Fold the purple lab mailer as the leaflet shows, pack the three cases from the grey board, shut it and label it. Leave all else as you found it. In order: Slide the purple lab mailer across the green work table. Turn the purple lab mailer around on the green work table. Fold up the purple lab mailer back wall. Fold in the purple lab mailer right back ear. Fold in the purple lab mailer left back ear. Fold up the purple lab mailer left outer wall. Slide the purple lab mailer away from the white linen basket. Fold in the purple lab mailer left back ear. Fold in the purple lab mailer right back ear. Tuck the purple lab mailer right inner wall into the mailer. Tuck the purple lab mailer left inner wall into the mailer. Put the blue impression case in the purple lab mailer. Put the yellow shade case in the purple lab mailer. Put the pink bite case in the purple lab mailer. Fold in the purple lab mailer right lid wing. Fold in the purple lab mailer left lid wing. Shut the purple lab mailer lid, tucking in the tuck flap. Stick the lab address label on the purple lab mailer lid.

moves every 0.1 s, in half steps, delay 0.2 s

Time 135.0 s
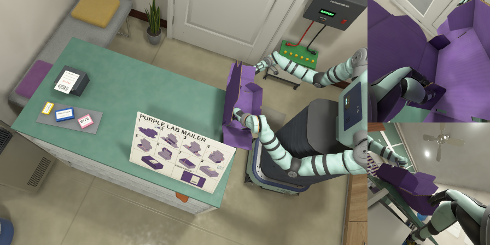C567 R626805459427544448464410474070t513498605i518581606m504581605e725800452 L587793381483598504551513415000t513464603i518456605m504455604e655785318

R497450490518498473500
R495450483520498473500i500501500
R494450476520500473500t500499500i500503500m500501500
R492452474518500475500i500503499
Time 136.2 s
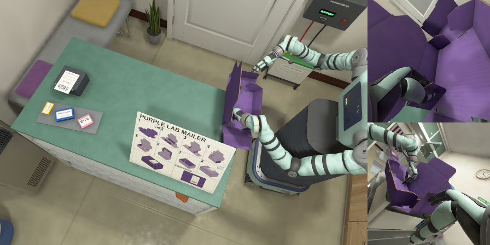C567 R624780445459587475426451454079t512494605i517588605m504584605e720790474 L587793381483598504551513415000t513464603i518456606m504455604e655785318

R497492484i501501500
R497494490501502498500i501501500
hold
Ri501501500
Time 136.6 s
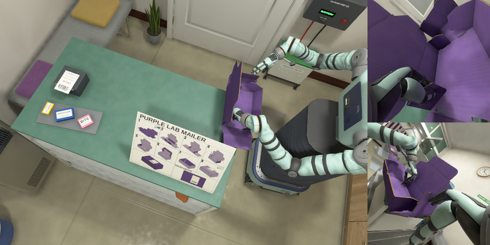C567 R624779442460588476424453455080t512493604i517587605m504585605e718789473 L587793381483598504551513415000t513464603i518456606m504455604e655785318

hold
Ri502500500
hold
R501500496i501499500
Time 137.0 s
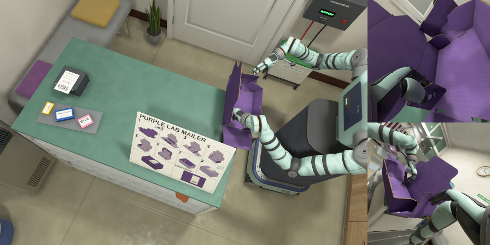C567 R624778442460588476423453456080t513493604i518587605m504585605e718789474 L587793381483598504551513415000t513464603i518456606m504455604e655785318

Ri501499500
hold
Ri501499500
hold
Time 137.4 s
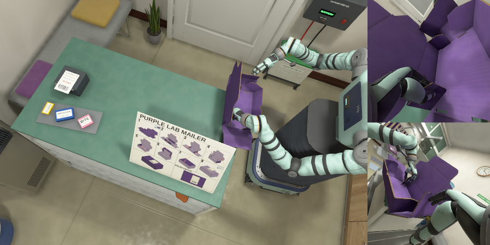C567 R624779442460588476423453456080t512493604i518586605m504585605e718790473 L587793381483598504551513415000t513464603i518456606m504455604e655785318

hold
R500500489488492498500t500499500i501501501m500502500
R500502483476484496500
R502504482472480496500t500497500i501503500m500503500
R503504480472484496500t500499500i500501500m500501500
R500504477477496500500t500498499i500502499m500502499
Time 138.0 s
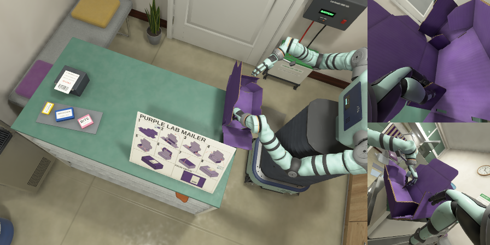C567 R624779438465585460427448456080t512492604i518588605m504587605e718789473 L587793381483598504551513415000t513464603i518456606m504455604e655785318

R500506470480510503500m500502500e515532452
R501506467483520507500e524540434
R500506466485526507500e530538424
R500506466487530508500i501503499e531534415
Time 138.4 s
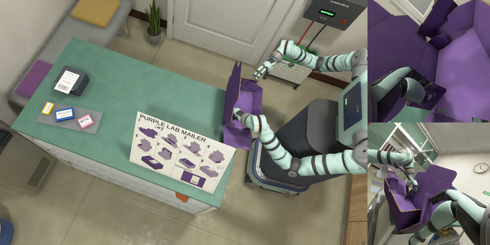C567 R625780433462577448426441466080t512489603i518588605m504589605e722795464 L587793381483598504551513415000t513464603i518456606m504455604e655785318

R498508465489532507500e531528420
R493508466491532507500e526522427
R490504469495530507500e520516426
R485502476500524500500e502510437
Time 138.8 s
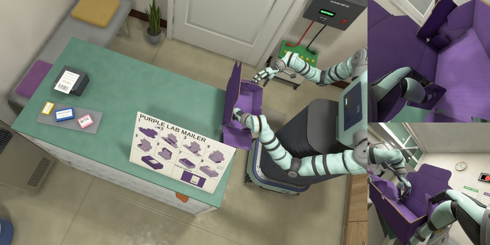C567 R624782425444568453425434493080t512489603i518590604m504590605e728802447 L588793381483598504551513415000t513464603i518456605m504455604e655785318

R480500480503516492500e483504460
R472498488504506484500e461498501
R469494493505496481500e445490540
R470496495507488479500t501501501e442482566
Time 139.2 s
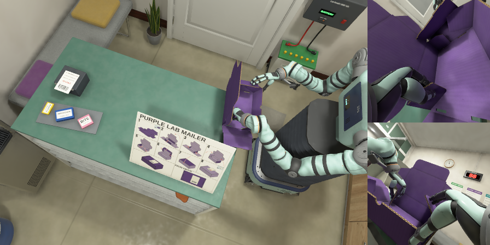C567 R620782421441570460423436503080t512489603i518591604m504590605e725803439 L588793381483598505551513415000t513464603i518456605m504455604e655785318

R472500496509484480500e443476575
R475500497508484484500i500499501e449476558
R480498497507486488500m500499500e459480536
R487498495503492492500e476488519
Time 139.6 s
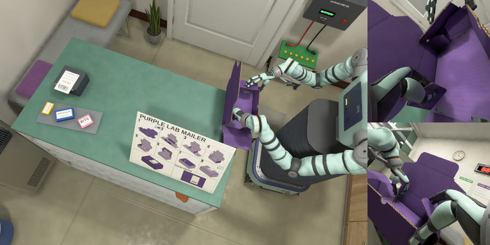C567 R615782420455580460415448492080t513489603i518590604m503591605e713798452 L587793381483598504551513415000t512464603i518456605m504455604e655785318

Ri499499500
hold
Rt499503501m500499500
R498500499501500498500t499504501
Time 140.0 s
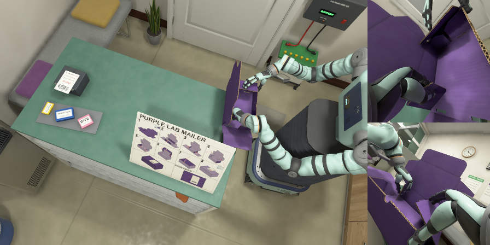C567 R613782419461583459413452487080t514488603i518589604m503590605e710796455 L587793381483598504551513415000t513464603i518456605m504455604e655785318

R497504497508500490500
R493506495513500481500t499504501
R491506495516502478500
R491508495517502476500
R491510497518502473500
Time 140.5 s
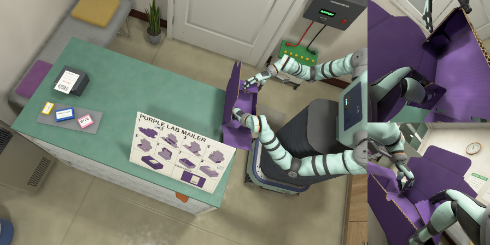C567 R612783419468588466409461484080t513489603i517589604m504590605e704794456 L588793381483598504551513415000t513464603i518456605m504455604e655785318

R492512497522502470500
R493514495522502468500m499499501
R493520495520502467500m498497502
R494520498517504470500
